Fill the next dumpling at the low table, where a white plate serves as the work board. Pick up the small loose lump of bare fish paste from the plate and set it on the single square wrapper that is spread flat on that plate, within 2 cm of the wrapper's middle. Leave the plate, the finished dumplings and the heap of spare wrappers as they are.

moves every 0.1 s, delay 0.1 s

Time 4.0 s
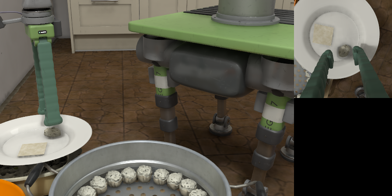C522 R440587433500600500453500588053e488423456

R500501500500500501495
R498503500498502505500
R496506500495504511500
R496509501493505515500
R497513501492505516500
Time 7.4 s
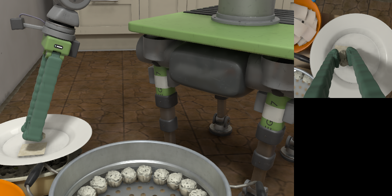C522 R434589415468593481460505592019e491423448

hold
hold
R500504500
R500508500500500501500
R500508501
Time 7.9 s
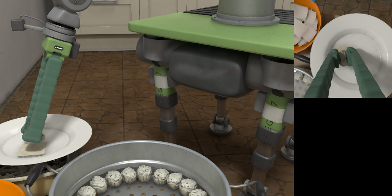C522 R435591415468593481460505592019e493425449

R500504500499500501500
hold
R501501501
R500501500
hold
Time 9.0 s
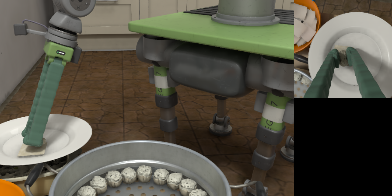C522 R434592415467592480460505592023e493427450

hold
hold
hold
R501498500
R503486501502500498500
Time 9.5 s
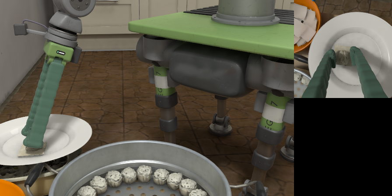C522 R434592415467592480460505592038e493427450

R505472503503500496527
R508459505503500494500
R512453507504500493500
R512458507504500494500
R511469506503500495500
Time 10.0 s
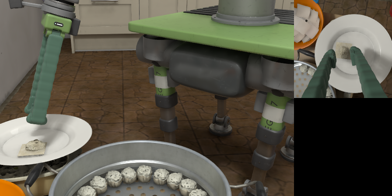C522 R439574417474595485460504592040e483400443

R506483504
hold
hold
R500500500
hold
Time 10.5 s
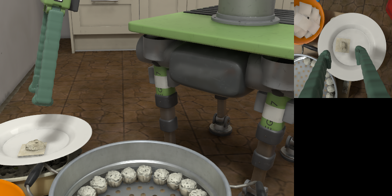C522 R441568419477597487461503592065e481395442

hold
hold
hold
hold
hold
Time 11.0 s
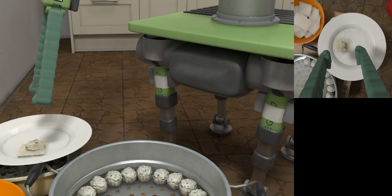C522 R441568419478597487461503592065e481394442

hold
hold
hold
hold
hold
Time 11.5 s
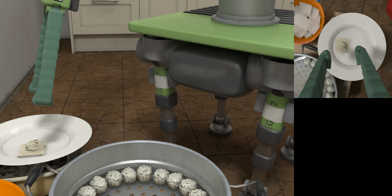C522 R441568419478597487461503592065e481394442

done
